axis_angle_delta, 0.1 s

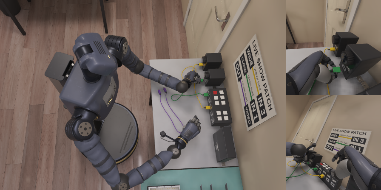R 564 64 992, 14 79 -60, 40 51 77, 13, tips 15 27 124, 15 67 125, 6 43 74, -10 40 66, -22 39 59. L 563 397 839, 66 25 -71, 35 -94 1, 6, tips 12 -31 124, 16 -59 126, 6 -45 63, -10 -42 57, -22 -41 51. Base. Camera 388 -413 2322, -9 37 -93, 95 31 3

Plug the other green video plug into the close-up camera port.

right position: 0.0 0.0 0.0; gripper: 1.3; thumb: 0.0 0.0 0.0; index: 0.0 0.0 0.0; middle: 0.0 0.0 0.0; ring: 0.0 0.0 0.0; little: 0.0 0.0 0.0
left position: 0.1 0.1 0.1; rotation: -0.37 -0.25 0.90 1.1; gripper: 0.0; thumb: 0.7 -3.6 -1.6; index: 0.7 3.5 -1.9; middle: 0.0 0.1 0.0; ring: 0.0 0.0 0.0; little: 0.1 0.0 0.0
base: 0.0 0.0 0.0
